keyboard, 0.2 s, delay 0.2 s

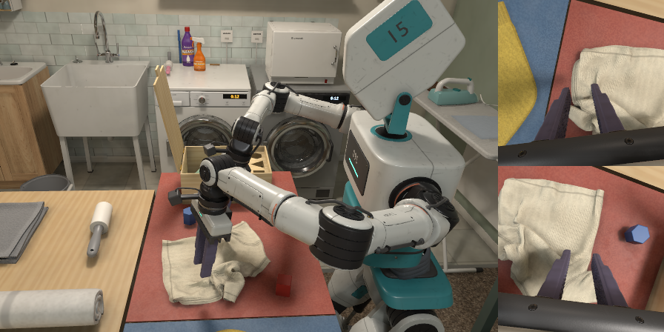R -65 661 877, -27 96 -8, -26 0 96, 36. L -89 666 678, -15 99 -5, -44 -2 90, 35. Base. Camera 773, 2 50 87, 100 -3 0

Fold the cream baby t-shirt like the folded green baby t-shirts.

R> a29 f12 s3 j1 L> a10 f10 s4 k2 e2 j3
